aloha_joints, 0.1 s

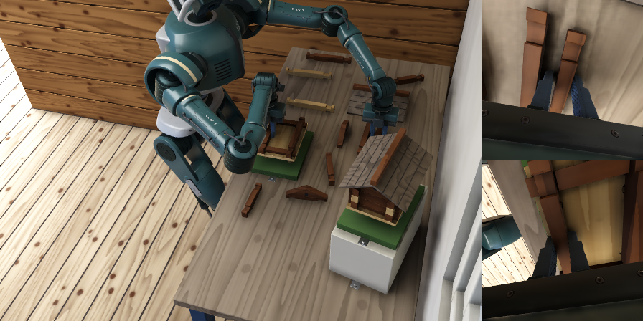R joints 75 24 -90 131 -105 95 7, 267 -44 90, 0 -1 -100, 99 16 0, 17. L joints 84 21 -108 59 -84 70 -44, 579 161 13, 0 0 -100, 99 13 0, 26. Torso joints 382. Base. Camera 924 -1248 1359, -38 59 -71, 88 47 -8
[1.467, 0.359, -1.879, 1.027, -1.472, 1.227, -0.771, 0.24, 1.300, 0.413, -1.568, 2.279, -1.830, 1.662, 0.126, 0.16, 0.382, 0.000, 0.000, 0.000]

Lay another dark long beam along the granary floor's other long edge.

[1.468, 0.359, -1.879, 1.027, -1.471, 1.229, -0.771, 0.00, 1.301, 0.413, -1.568, 2.279, -1.829, 1.662, 0.126, 0.29, 0.382, 0.000, 0.000, 0.000]
